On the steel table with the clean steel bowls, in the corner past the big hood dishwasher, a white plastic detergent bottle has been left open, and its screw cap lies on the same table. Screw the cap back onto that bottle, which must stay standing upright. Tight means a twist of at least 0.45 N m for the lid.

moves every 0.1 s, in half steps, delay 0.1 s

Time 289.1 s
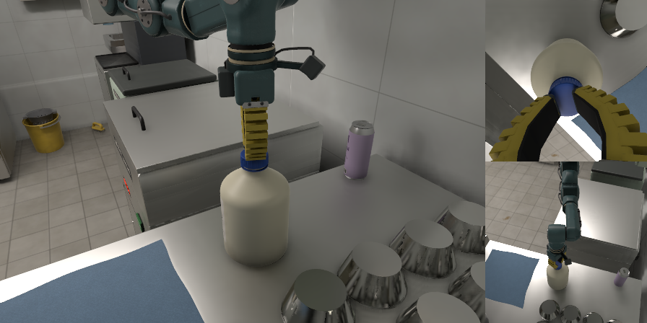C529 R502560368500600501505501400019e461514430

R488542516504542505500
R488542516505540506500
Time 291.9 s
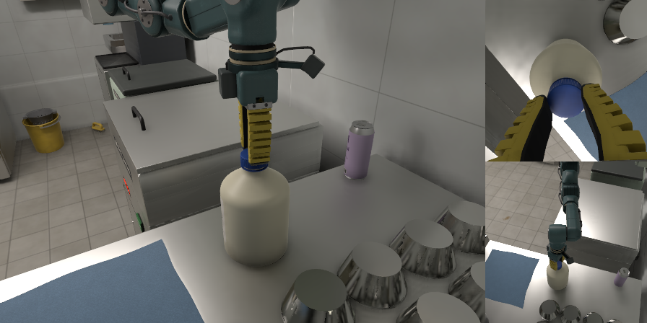C529 R503560368500600499520499402035e462514430

R494526508503508502500
R493534510506514502500
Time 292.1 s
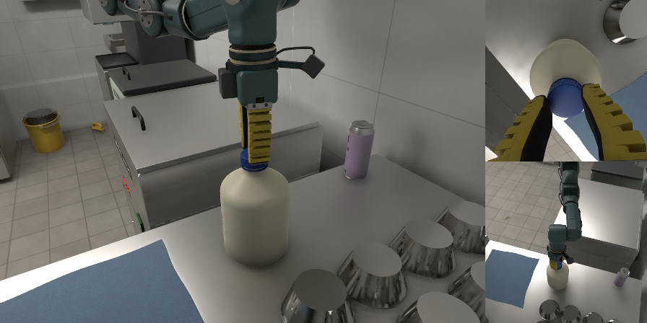C529 R503560368500600499519499402035e462514430

R492536511506524502500
R489538512505532503490
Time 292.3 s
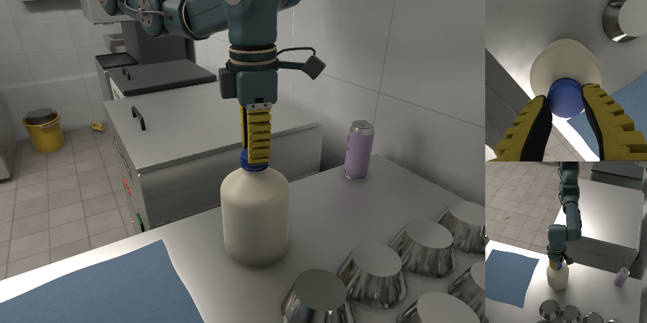C529 R503560368500600500511500401035e462514429

R489540512505536503490
R490542515505538503490
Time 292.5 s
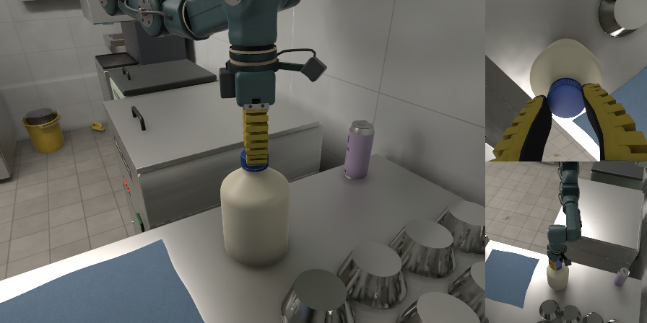C529 R503560368500600500503500400036e462514429

R490542515505538503490
R490542515505536503490
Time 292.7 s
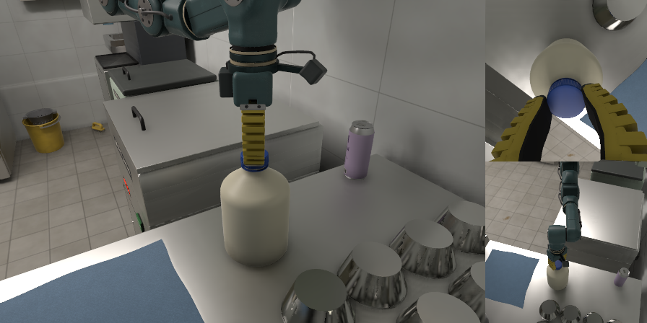C529 R503560368500600501488501401037e462514429

R490542515503534502490
R490542515503532502490
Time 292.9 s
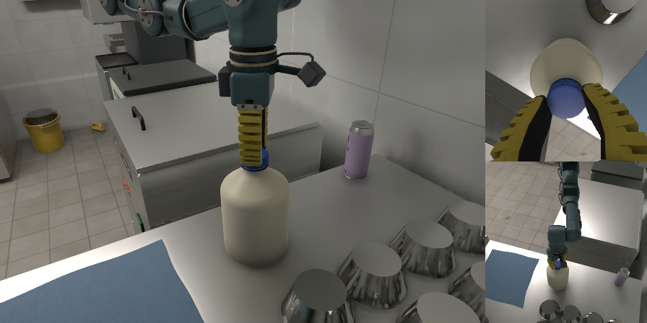C529 R503560368500600501480501402038e462514429

R488542514505522503490
hold
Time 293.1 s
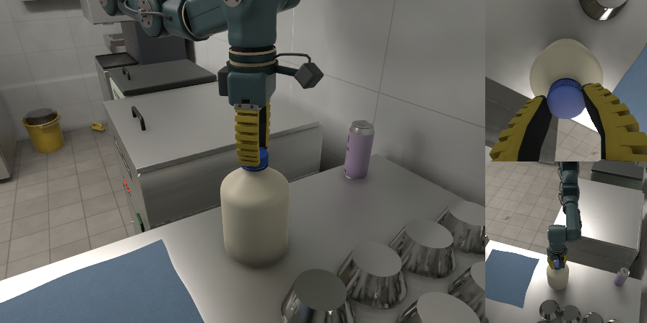C529 R503561368500600500471500404038e462514430

hold
R490542515505512503500
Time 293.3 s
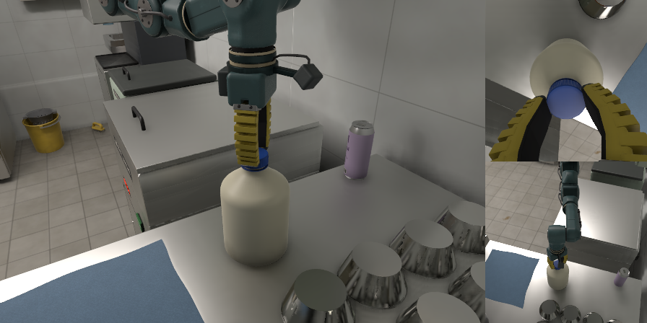C529 R503561368500600501470501405039e462514429

R490544515505518503500
R488546516505522503500
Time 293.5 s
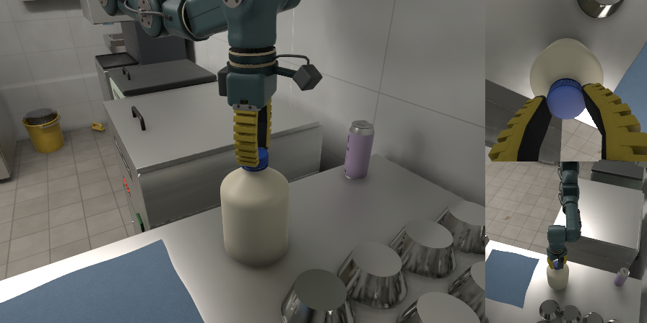C529 R503561368500600501465501406040e462514429

R487548515505522503490
R487548515504520505490
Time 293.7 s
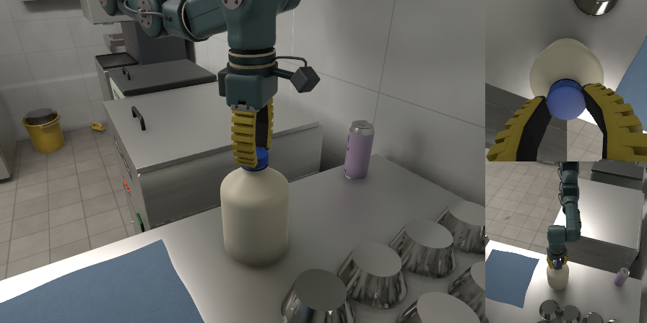C529 R503561368500600501458501409041e461514430

R487546515505520506490
R488546516507522505490
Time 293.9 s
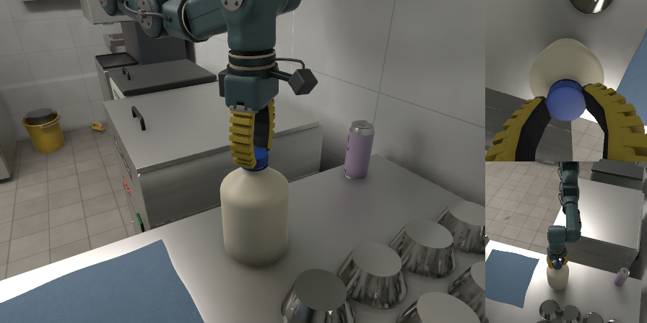C529 R502562368500600501453501412042e462514430

R488544516505520503490
R488542516505514503490
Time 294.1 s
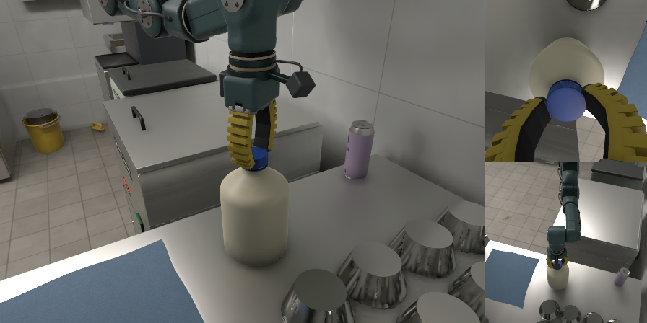C529 R502562368500600501448501415043e461514430

R488542516505506503490
R488540516505504503490
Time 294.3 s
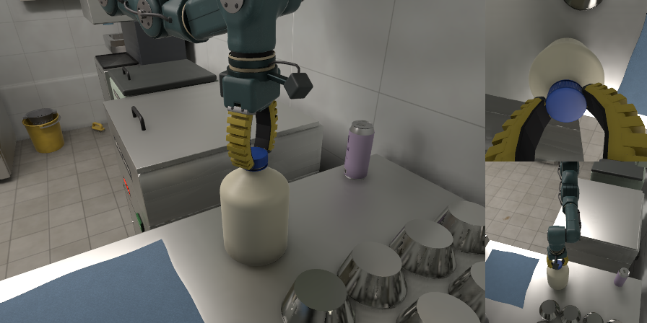C529 R502563368500600502446501416042e461515430

R490532515505502503490
R492522511503502502490
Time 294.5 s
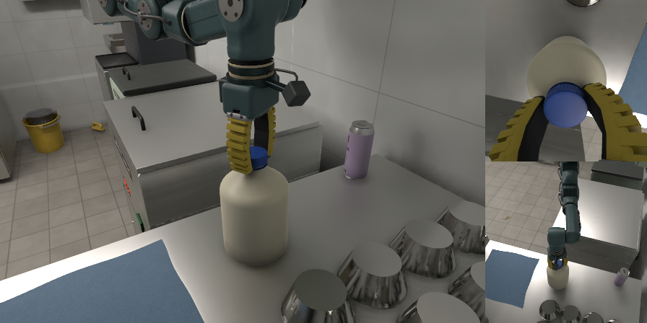C529 R502565368500600502445502416040e461515430

R492522511503500502490
R492522511503500502490
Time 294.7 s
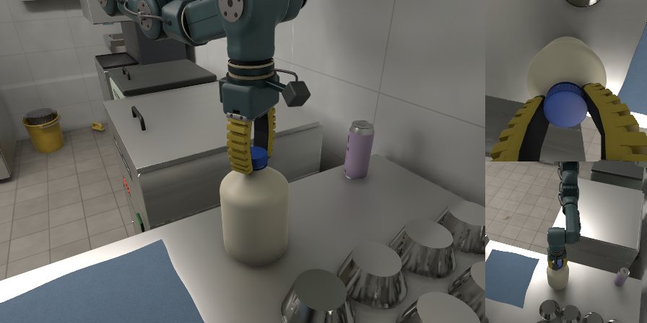C529 R502565368500600502445502416039e461515430

R492522511505500503490
R491522513505500503490
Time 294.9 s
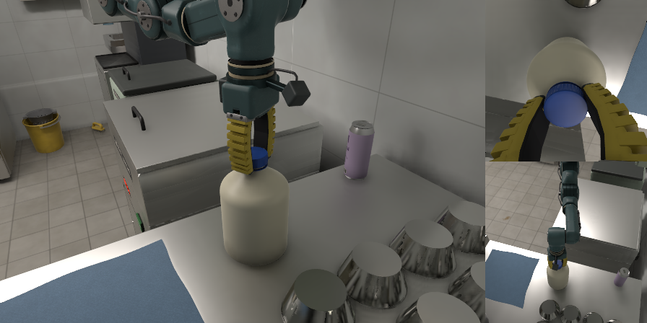C529 R502564368500600502445501416038e461515430

R492520511503500502490
R495510507499500502500
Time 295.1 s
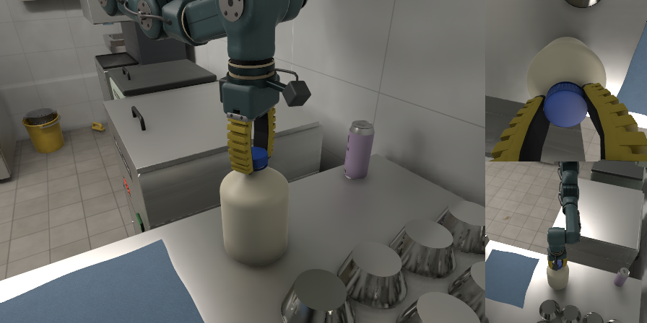C529 R502564368500600502445501416038e461515430

R500500500496500499520
R501498498
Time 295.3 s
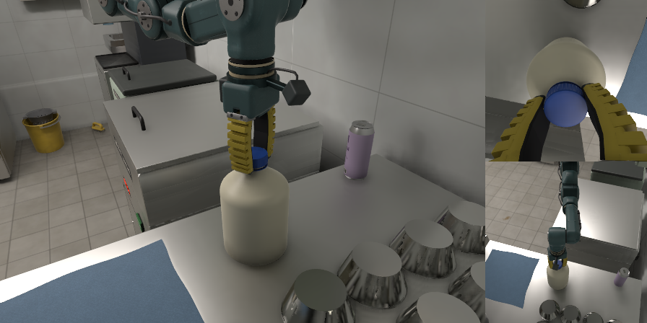C529 R502564368500600501445500416038e461515430

hold
hold
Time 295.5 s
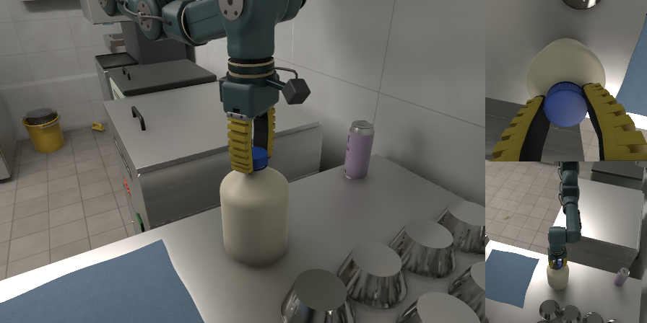C529 R502564368500600500445500416040e461515430

hold
hold
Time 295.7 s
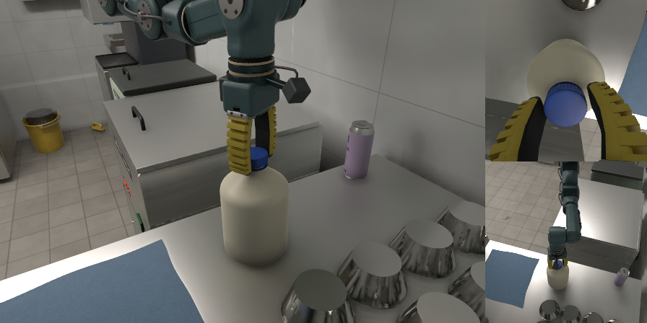C529 R502564368500600500445500416057e461515430

R500500500500494500500
R500498500500456500500
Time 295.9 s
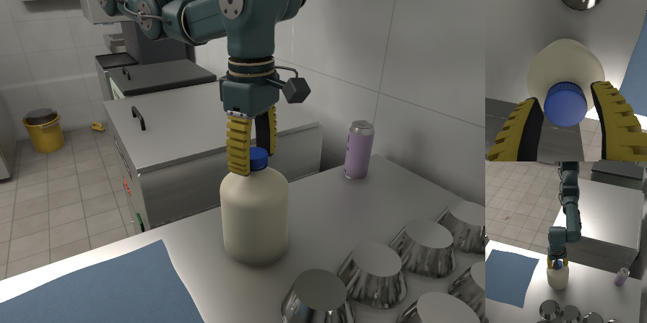C529 R502564368500600500447500415057e461515430

R500496500500418500500
R502492501500422500500
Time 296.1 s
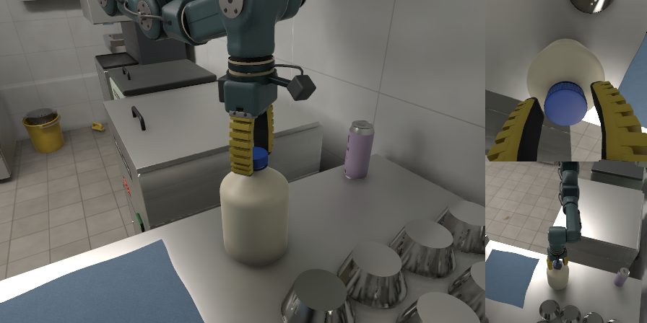C529 R502564368500600500464500407057e461515430

R502488501500444500500
R503484500500458500500
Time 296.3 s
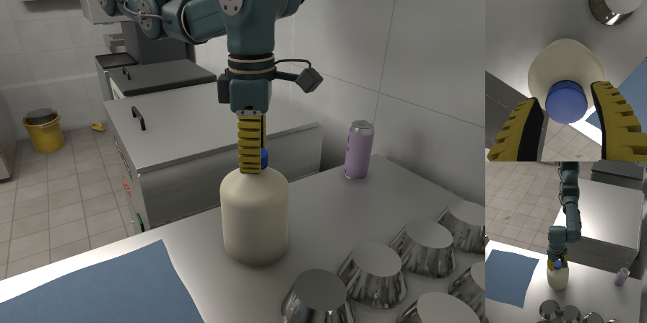C529 R502563368500600500490500400057e461515430

R500486500500462500500
R500492500500466500500
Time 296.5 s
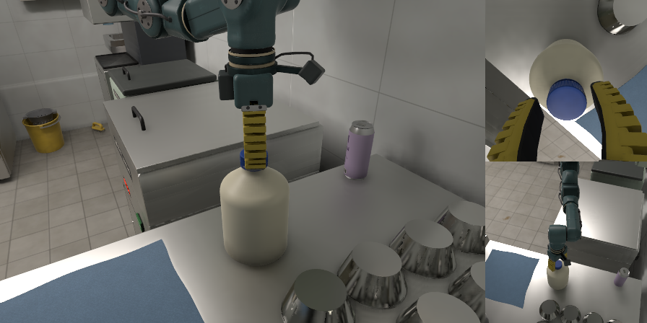C529 R503560368500600500509500400057e461514430

R500500500499474502500
R500500500500486500500
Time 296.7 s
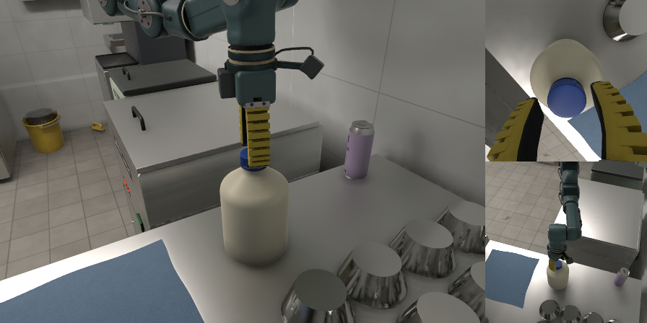C529 R502560368500600499519499402057e462514430

R500500500500494500500
hold
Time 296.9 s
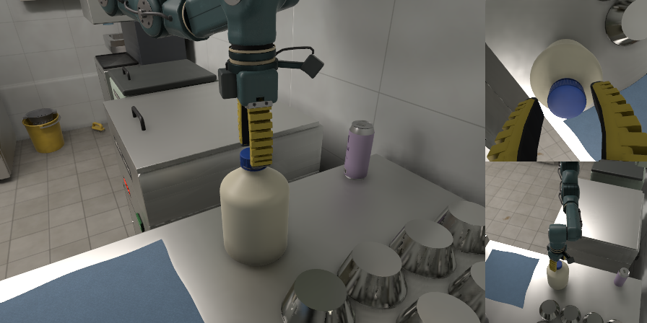C529 R502560368500600500522499402057e461514430

R500502500500500500460
R500500500500500500460
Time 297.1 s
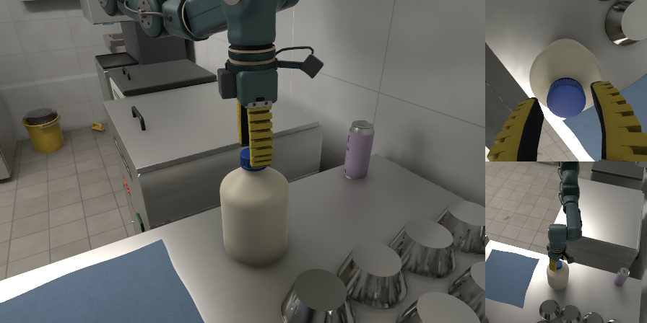C529 R502560368500600499522499402056e462514430

R500500500500500500460
R500500500500500500460
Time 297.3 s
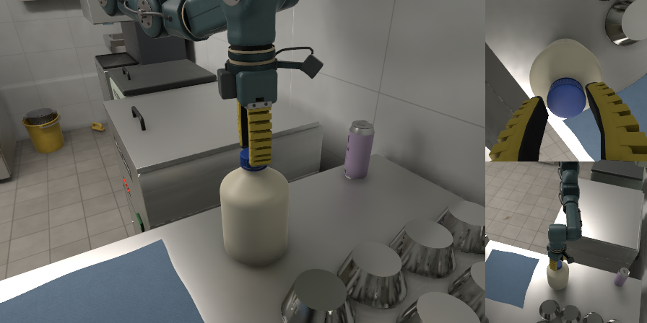C529 R502560368500600499522499402039e462514430

R500502500500502500490
R500504500500502500490
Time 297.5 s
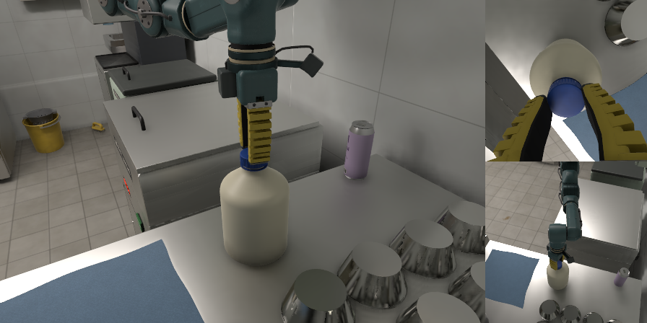C529 R502560368500600499522499402036e462514430

R499506502500500500490
R498514503502500501490
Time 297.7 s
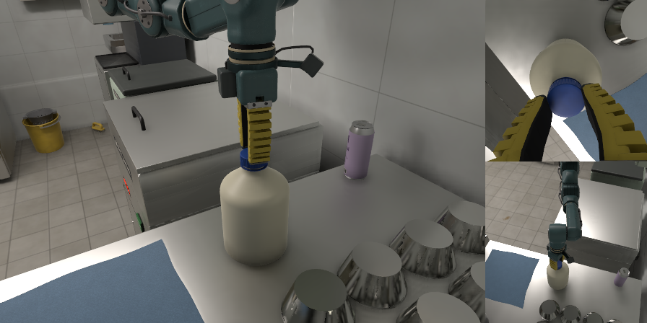C529 R502560368500600499522499402035e462514430

R494526508503500502490
R492536511506500502490
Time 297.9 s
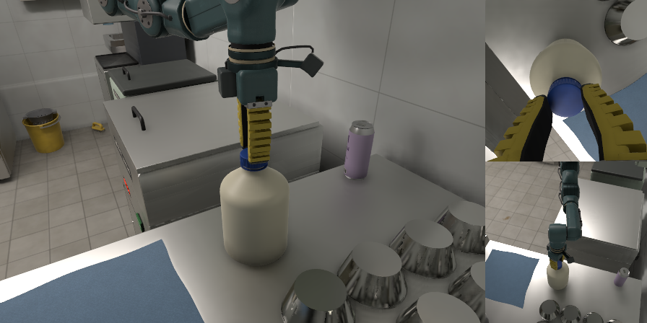C529 R502560368500600499522499402034e461514430

R488544514508500503490
R487550515
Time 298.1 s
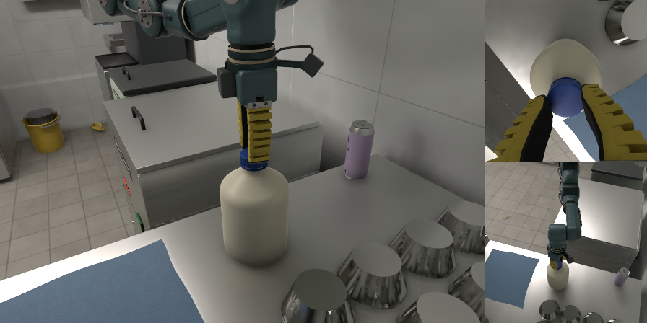C529 R502560368500600500522500402034e461514430

R487552515507508505500
R487552518507546505500
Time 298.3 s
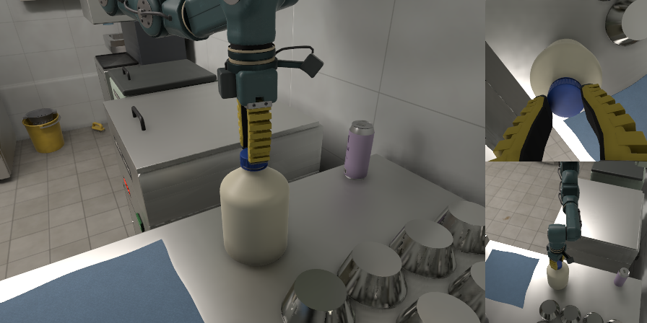C529 R502560368500600500521500402034e461514430

R487552518507582505490
R486552517507566505490
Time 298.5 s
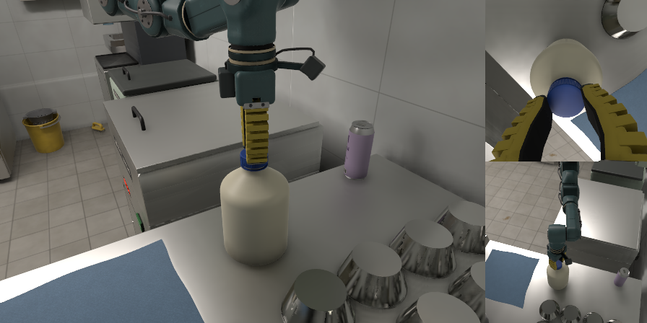C529 R502560368500600501502501400035e461514430

R487550515507530505490
R487550515504510505490
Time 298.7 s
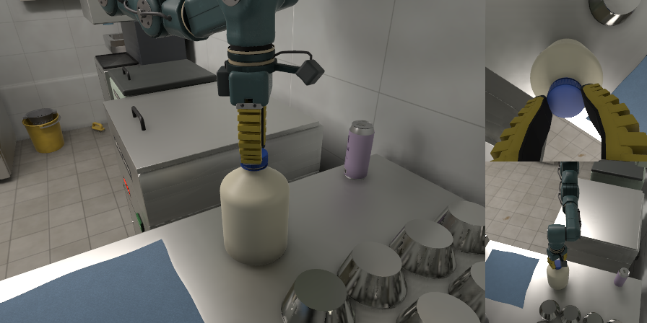C529 R502560368500600501483501401036e461514430

R487550515504506505490
R487550515505504503490
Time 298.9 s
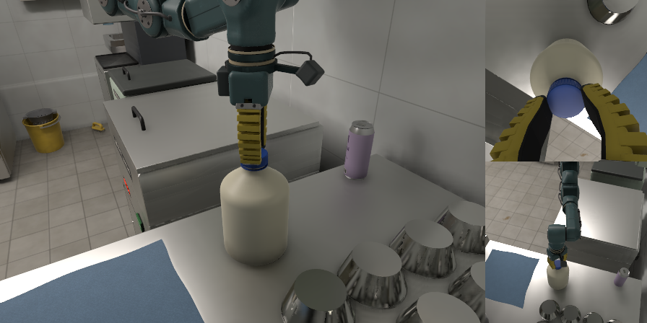C529 R502560368500600501483501402037e461514430

hold
hold
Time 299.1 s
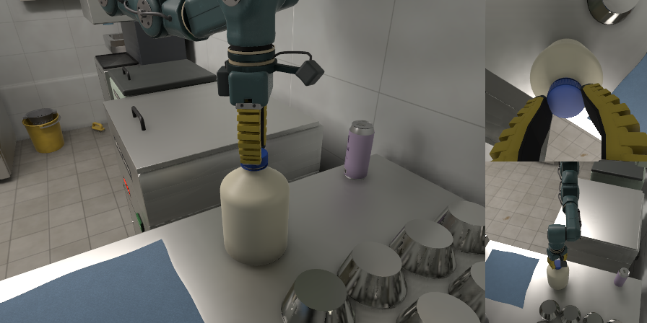C529 R502560368501600501483501402037e461514430

R494524508500504503500
R499504502497504500523
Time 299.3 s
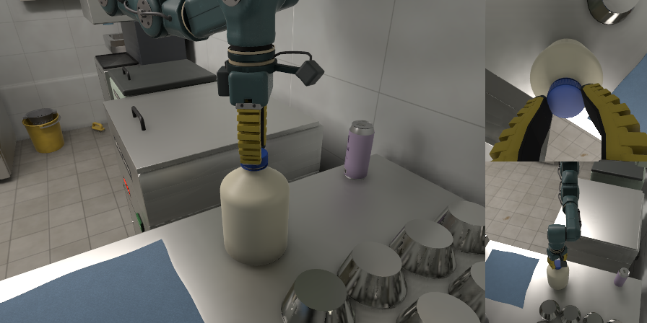C529 R502560368500600501483501402036e461514430

R500500500
hold
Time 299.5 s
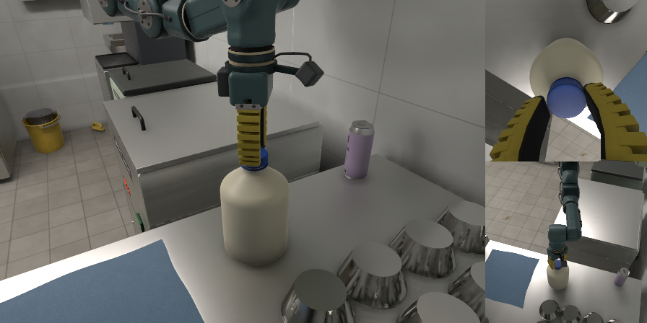C529 R502561368500600500482500402055e461515430

hold
R500496500498502499500
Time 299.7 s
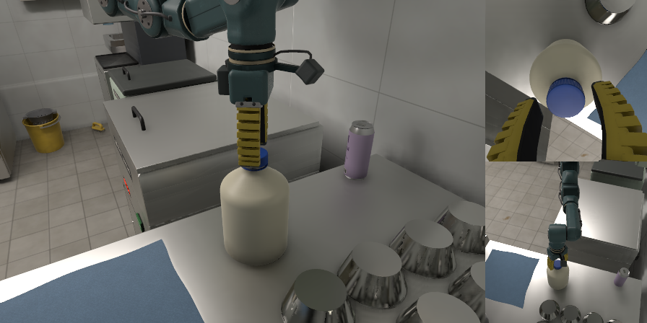C529 R502560368500600500481500402059e462514430

R500476500495502497500
R499454502491500491500
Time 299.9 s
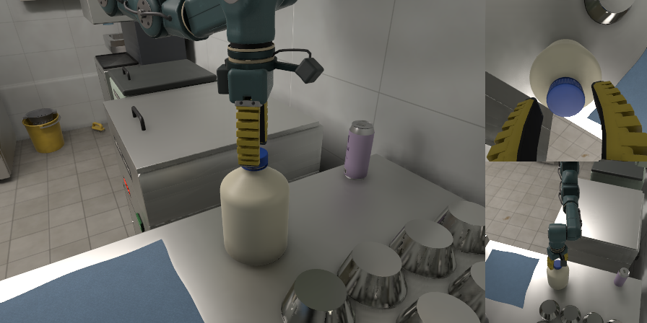C529 R502558368501600498480498402059e461514430

R498448503484498484500
R497452505478498479500
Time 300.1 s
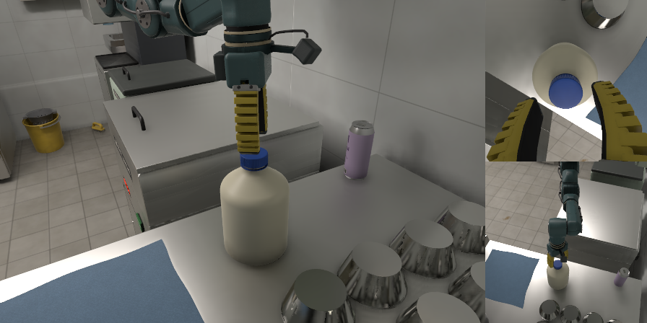C529 R502552368507599493481494402059e459515433

R494458508475500477500
R493458510476500475500
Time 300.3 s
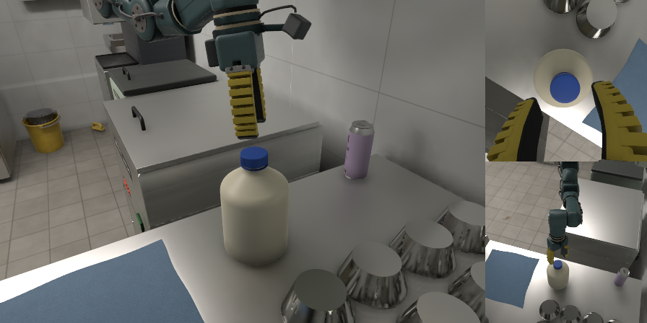C529 R502547369516597483480486403059e455518437

R489462512477498477500
R488464514476498475500
